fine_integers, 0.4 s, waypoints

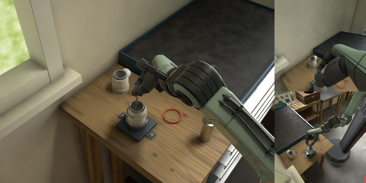R 560 344 167, 32 49 -81, 85 -53 2, 1, tips 20 42 148, 22 70 150, 8 54 76, -14 52 67. Camera 13 497 723, 68 -19 -71, -25 -97 2
55963,34396,16728,-23931,-13421,-7909,81,1979,4221,14822,2172,7003,14990,801,5422,7608,-1421,5221,6738

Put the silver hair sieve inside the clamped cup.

56004,34405,10415,-23899,-13431,-8006,0,1985,5191,14556,2322,6117,14727,796,5388,7627,-1424,5229,6740
